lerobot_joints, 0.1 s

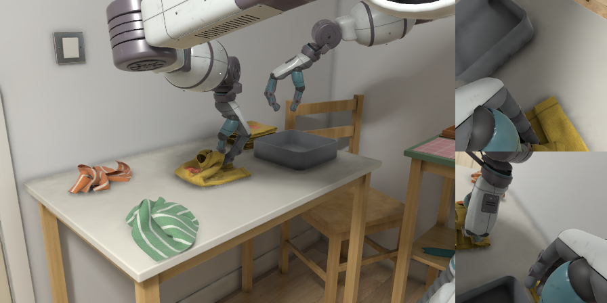R joints 79 82 -82 118 69 -39 13, 582 -382 175, 0 0 -100, 88 47 0, 32, tips 21 32 153, 30 84 155, 6 84 155. L joints 89 10 -98 81 78 -71 -33, 629 -126 52, 15 49 -86, 23 83 51, 0, tips 14 -55 150, 26 -67 154, 5 -69 154. Torso joints 526. Camera -117 753 439, 61 -73 -30, -77 -64 0
{"right_j1.pos": 78.7, "right_j2.pos": 82.2, "right_j3.pos": -81.6, "right_j4.pos": 117.7, "right_j5.pos": 69.3, "right_j6.pos": -39.1, "right_j7.pos": 13.5, "right_grip.pos": 27, "right_thumb_x.pos": 21.4, "right_thumb_y.pos": 31.6, "right_thumb_z.pos": 153.4, "right_index_x.pos": 29.9, "right_index_y.pos": 84.3, "right_index_z.pos": 154.7, "right_middle_x.pos": 6.0, "right_middle_y.pos": 84.2, "right_middle_z.pos": 154.7, "left_j1.pos": 89.0, "left_j2.pos": 9.7, "left_j3.pos": -98.2, "left_j4.pos": 80.7, "left_j5.pos": 77.9, "left_j6.pos": -71.1, "left_j7.pos": -32.7, "left_grip.pos": 0, "left_thumb_x.pos": 14.1, "left_thumb_y.pos": -55.2, "left_thumb_z.pos": 149.8, "left_index_x.pos": 26.0, "left_index_y.pos": -67.4, "left_index_z.pos": 153.7, "left_middle_x.pos": 4.9, "left_middle_y.pos": -68.6, "left_middle_z.pos": 153.8, "t1.pos": 526.3}

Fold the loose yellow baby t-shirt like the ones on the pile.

{"right_j1.pos": 78.7, "right_j2.pos": 82.2, "right_j3.pos": -81.6, "right_j4.pos": 117.7, "right_j5.pos": 69.3, "right_j6.pos": -39.1, "right_j7.pos": 13.5, "right_grip.pos": 27, "right_thumb_x.pos": 21.5, "right_thumb_y.pos": 31.3, "right_thumb_z.pos": 153.4, "right_index_x.pos": 29.9, "right_index_y.pos": 84.5, "right_index_z.pos": 154.7, "right_middle_x.pos": 6.0, "right_middle_y.pos": 84.1, "right_middle_z.pos": 154.6, "left_j1.pos": 88.5, "left_j2.pos": 10.0, "left_j3.pos": -97.8, "left_j4.pos": 80.6, "left_j5.pos": 78.1, "left_j6.pos": -70.4, "left_j7.pos": -33.2, "left_grip.pos": 0, "left_thumb_x.pos": 25.9, "left_thumb_y.pos": -83.3, "left_thumb_z.pos": 136.6, "left_index_x.pos": 29.2, "left_index_y.pos": -44.4, "left_index_z.pos": 142.7, "left_middle_x.pos": 6.3, "left_middle_y.pos": -56.8, "left_middle_z.pos": 147.8, "t1.pos": 526.3}
